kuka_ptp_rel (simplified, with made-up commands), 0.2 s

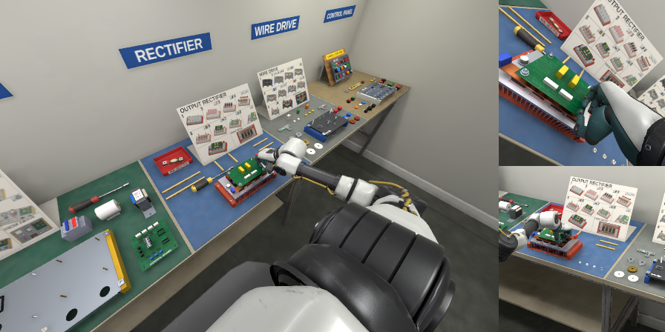R joints -15 56 107 42 -45 16, 421 -449 82, 7 -1 -100, 100 5 7, 6, tips 17 32 107, 18 63 108, 6 43 74, -10 40 66, -21 40 59. Torso joints 447. Base. Head -40 48. Camera 51 -57 699, 51 -43 -74, -64 -77 0

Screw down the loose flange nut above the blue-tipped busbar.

PTP_REL {A1 2.82, A2 3.17, A3 -3.77, A4 19.78, A5 0.22, A6 -23.78}
GRIP(6.2)
